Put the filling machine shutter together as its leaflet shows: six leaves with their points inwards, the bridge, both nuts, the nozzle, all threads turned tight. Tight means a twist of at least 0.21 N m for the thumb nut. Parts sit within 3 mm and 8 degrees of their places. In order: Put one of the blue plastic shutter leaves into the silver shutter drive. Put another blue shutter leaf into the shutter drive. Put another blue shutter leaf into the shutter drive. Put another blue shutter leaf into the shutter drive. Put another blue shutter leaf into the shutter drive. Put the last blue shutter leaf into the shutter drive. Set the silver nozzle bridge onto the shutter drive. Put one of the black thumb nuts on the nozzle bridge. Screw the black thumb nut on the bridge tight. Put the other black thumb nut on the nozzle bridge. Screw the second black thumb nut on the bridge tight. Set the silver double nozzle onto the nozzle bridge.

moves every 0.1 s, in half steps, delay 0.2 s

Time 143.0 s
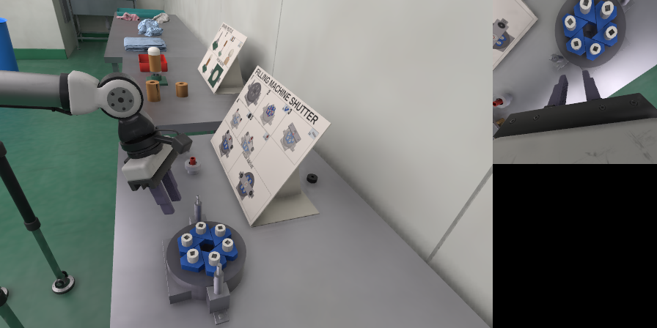C533 R464596361532595496488500401029e361529336

R455494597500494503500e511486506
R454496599500494503500e515486507
R454498599502494501500
R455500597502494501500
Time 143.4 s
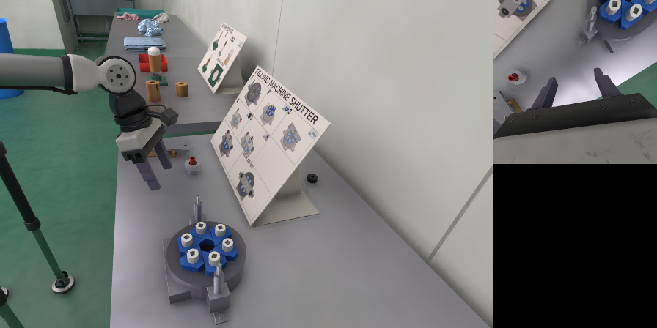C533 R455594383531595497492500400070e362525337

R455500597500494503500
R455498597500494503500
R455498597500494500500
R455500597500492500500
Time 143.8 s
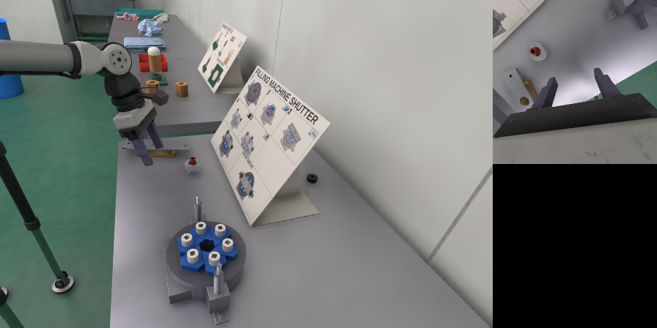C533 R445594404530595499497500400070e369522340

R457502599
R458502597500494503500
R458504597502492501500
R462508592502494501500
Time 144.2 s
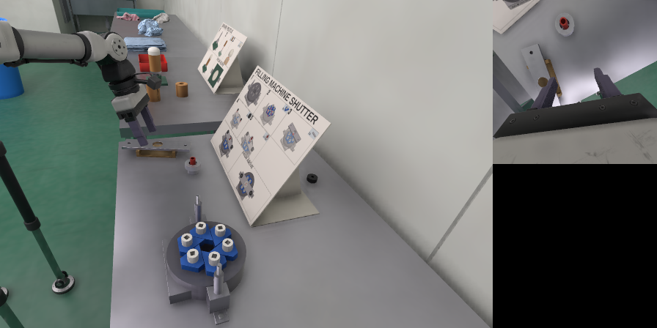C533 R435594426530595500501500400070e382520347

R474516571502496501500
R485520547500496500500
R495514522
hold
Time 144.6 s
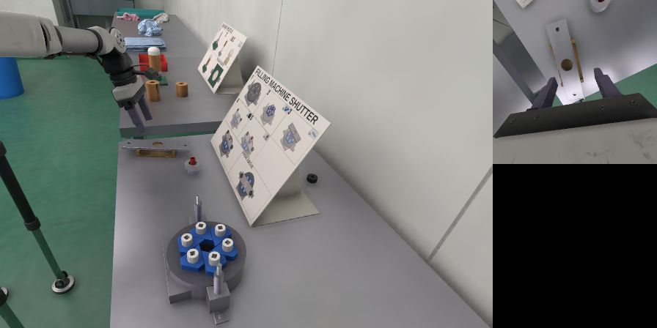C533 R429597444529596502505500400070e395521357

R500500500
hold
R502502501
R506516502
R513532503
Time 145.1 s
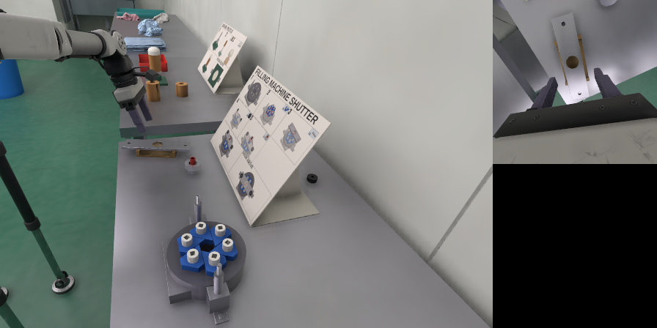C533 R428598445529596502506500400070e396522358

R519552505499498502500
R524566509
R522562508
R516550503
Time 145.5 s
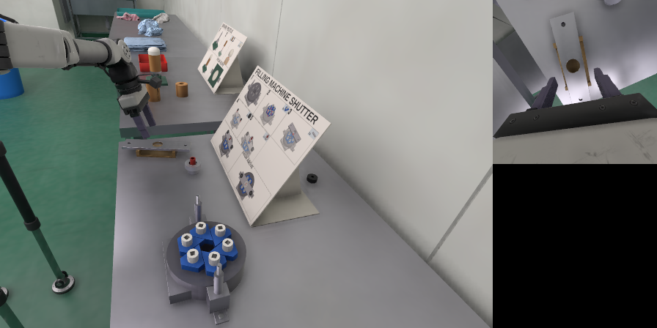C533 R431606446529596502507500400070e400528360

R510532500
R506520502
R503510503
hold
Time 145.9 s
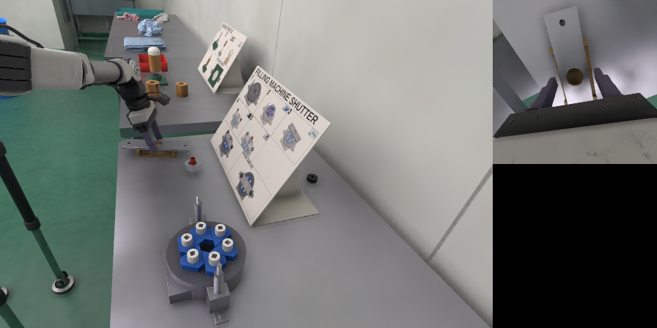C533 R435616447528596502507500400070e403533362

hold
R498500499500500500460
R498500499500500500460
R500500500500500500460
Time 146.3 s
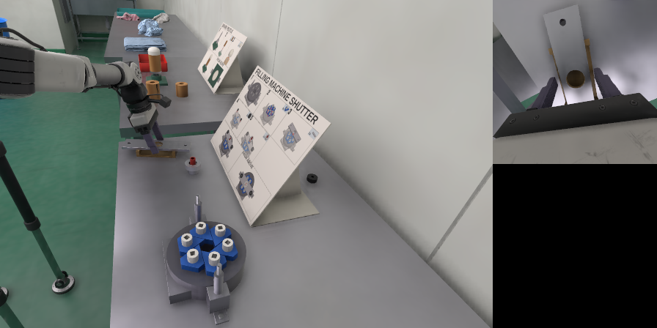C533 R435617447529596502507500400070e403533362

R500500500500500500460
R500500500500500500460
R500500500500500500490
R500500500500500500490
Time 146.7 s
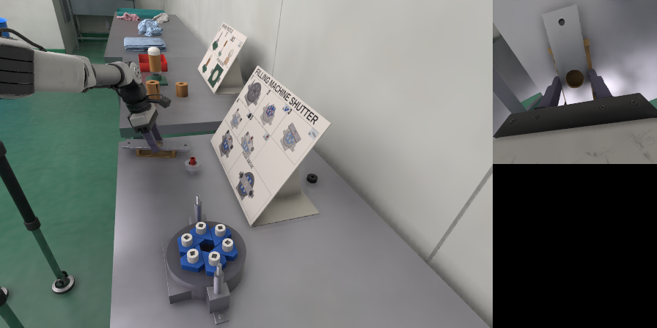C533 R435617447529596502507500400052e403533362

R500500500500500500490
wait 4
R500478500
R504454495502502501500
R516434474502512501500
R527426447502522501500
R538434428502530504500
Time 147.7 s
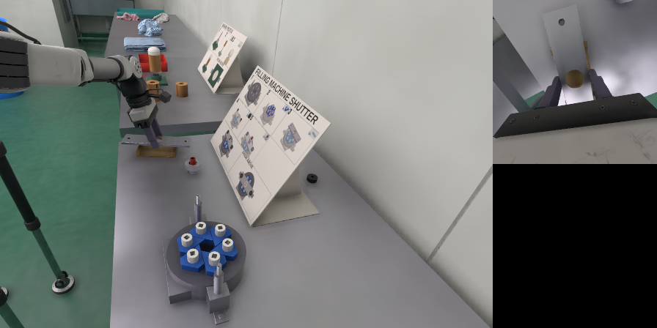C533 R436609445528596501503500400052e400529359

R543446414502532504500
R547456409500532503500
R548460408500532503500
R548462408499532502500
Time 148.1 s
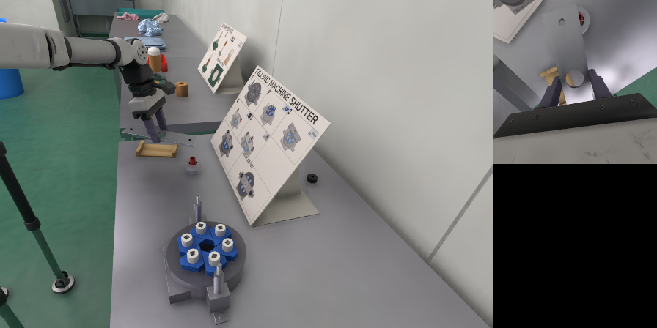C533 R445597427524597496480501402052e389522351

R549464406500532500500
R549468406500532500500
R549470406499532502500
R549472406499532502500
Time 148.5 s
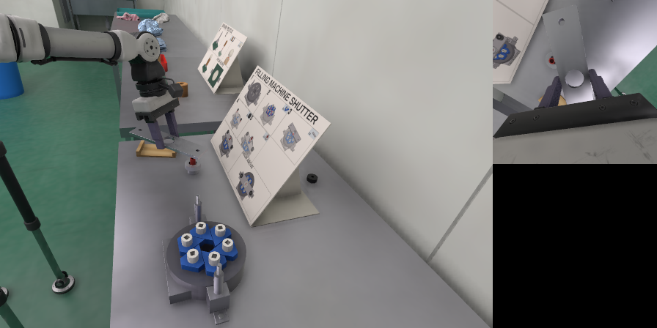C533 R456591406521597491457501410052e382520347

R549476404497534500500
R548480402497534497500
R548484402497532497500
R548488402497532497500
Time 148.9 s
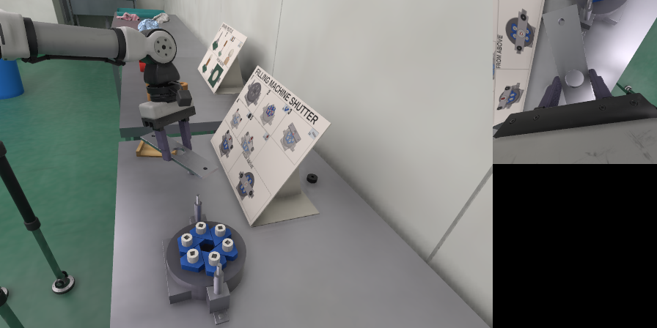C533 R466586385517597485436500424052e380519346

R548492402497532497500
R548496402497534497500
R548498402497534497500
R546502404495534496500
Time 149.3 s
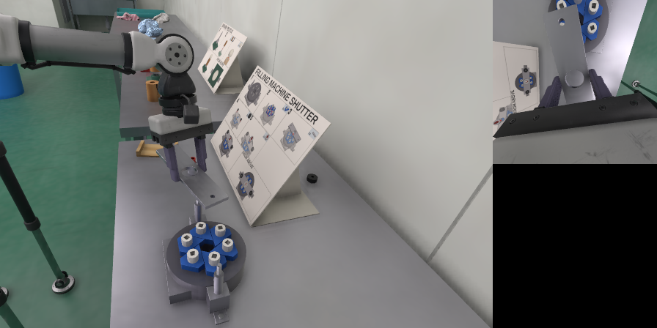C533 R476585363513597480418499442052e383520348

R543508409495532496500
R534516432495526496500
R521520458495518496500
R509514482497510497500
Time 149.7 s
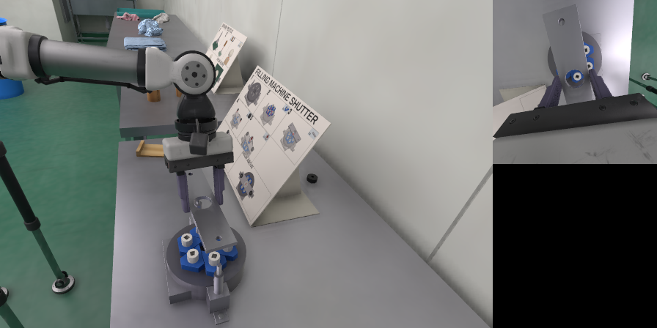C533 R485588344509596475407499463052e390525351

hold
hold
hold
hold
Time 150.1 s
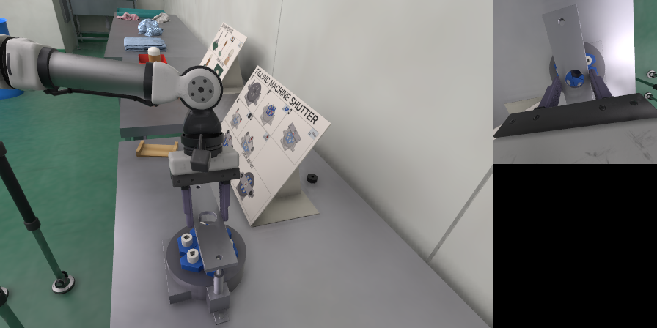C533 R486590341509596474406500467052e391526352

hold
R499494502
hold
R499494502
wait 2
R500504500
R500514500
R500520500
R500522500
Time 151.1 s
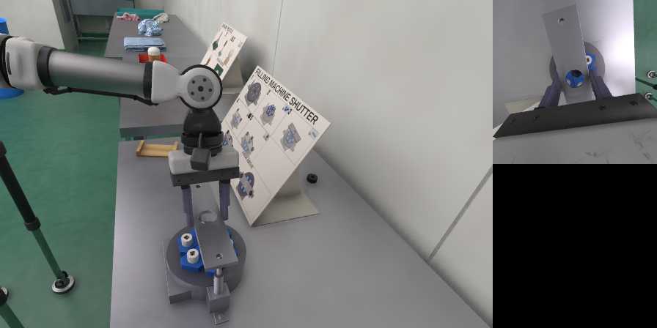C533 R486591341509596474406500467052e391527352

R499524502498500499500
R500528500
R500516500
R499508502
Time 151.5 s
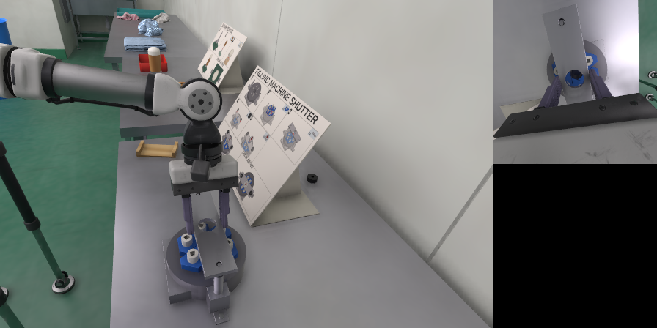C533 R486597341510596473406500467052e391530351

hold
hold
hold
R500500500500500500514
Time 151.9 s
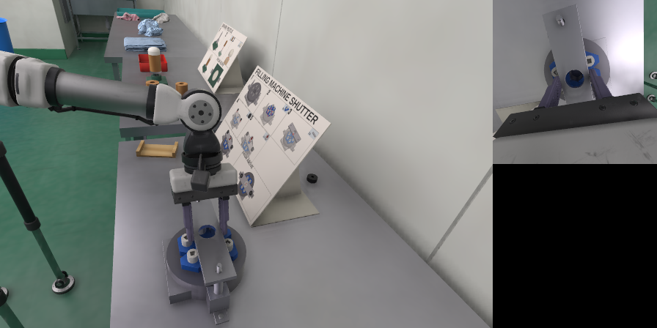C533 R486600341510596473406500467052e391530351

hold
hold
hold
hold
hold
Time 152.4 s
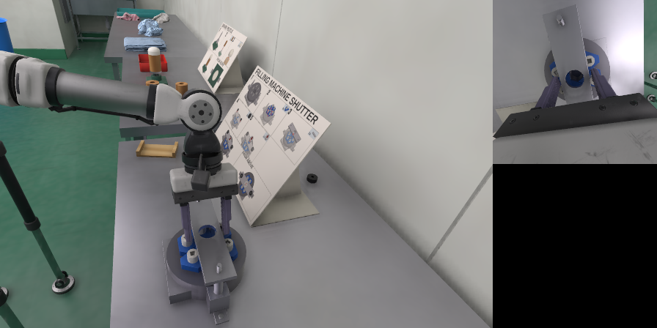C533 R486600341510596473406500467066e392530351

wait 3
R498482506
R496464512499498502500
R495458519499490504500
R495464529501482506482
